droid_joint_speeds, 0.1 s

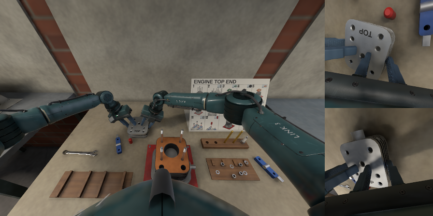R joints 81 5 -103 63 -77 53 -126, 521 92 45, 1 42 -91, -2 -91 -42, 37. L joints 73 44 -88 80 101 -64 30, 522 180 45, 0 -42 -91, 1 91 -42, 37. Torso joints 352. Base. Head 0 41. Camera 113 0 527, 75 0 -66, 0 -100 0

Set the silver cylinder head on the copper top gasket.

[-0.01, -0.11, 0.06, -0.19, 0.08, 0.10, -0.09, 0.70, 0.00, -0.02, -0.01, 0.06, -0.04, 0.02, 0.08, 0.69, 0.000, 0.000, 0.000, 0.00, 0.00, 0.00]
